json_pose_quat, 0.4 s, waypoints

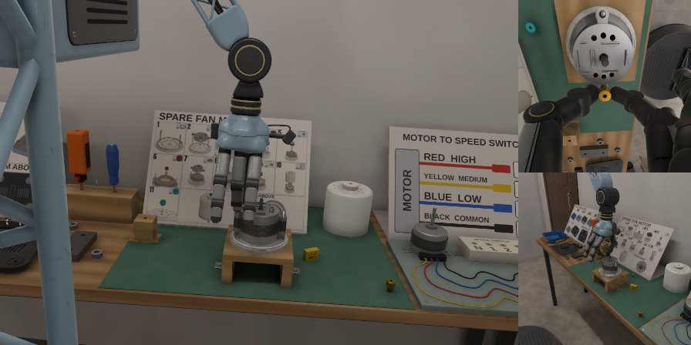R 562 -186 941, -7 1 -100, -100 0 7, 12, tips 0 -19 176, 30 96 176, 0 16 178, -30 95 176. Base. Camera -286 -278 1285, 95 6 -32, 9 -99 6
{"arm": {"position": [0.562, -0.186, 0.941], "rotation": [0.019, 0.708, -0.706, -0.029], "gripper": 0.012, "thumb": [0.000, -0.019, 0.176], "index": [0.030, 0.096, 0.176], "middle": [0.000, 0.016, 0.178], "ring": [-0.030, 0.095, 0.176]}, "base": [0.000, 0.000, 0.000]}

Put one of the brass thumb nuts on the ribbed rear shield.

{"arm": {"rotation": [0.018, 0.708, -0.706, -0.027], "gripper": 0.017, "thumb": [0.000, -0.022, 0.176], "index": [0.030, 0.096, 0.175], "middle": [0.000, 0.020, 0.178]}, "base": [0.000, 0.000, -0.001]}
